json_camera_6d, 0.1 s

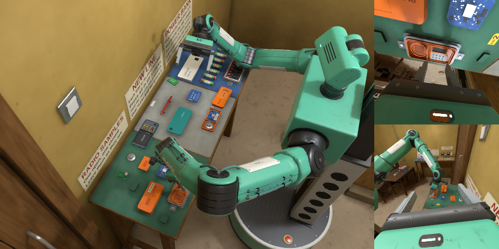R 22 -227 1253, -22 89 -40, -97 -24 1, 110. L -2 230 1290, 33 68 66, 39 -73 56, 46. Base. Camera 1240, 0 -57 -82
{"right": {"position": [0.022, -0.227, 1.253], "rotation": [0.088, -0.388, -0.917, -0.971, -0.238, 0.007], "gripper": 0.110}, "left": {"position": [-0.002, 0.230, 1.290], "rotation": [-0.859, -0.073, 0.507, 0.392, -0.731, 0.558], "gripper": 0.046}, "base": [0.000, 0.000, 0.000]}

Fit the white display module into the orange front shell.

{"right": {"position": [0.021, -0.226, 1.253], "rotation": [0.089, -0.388, -0.917, -0.971, -0.238, 0.006], "gripper": 0.110}, "left": {"position": [-0.002, 0.217, 1.272], "rotation": [-0.859, -0.073, 0.507, 0.392, -0.731, 0.559], "gripper": 0.046}, "base": [0.000, 0.000, 0.000]}
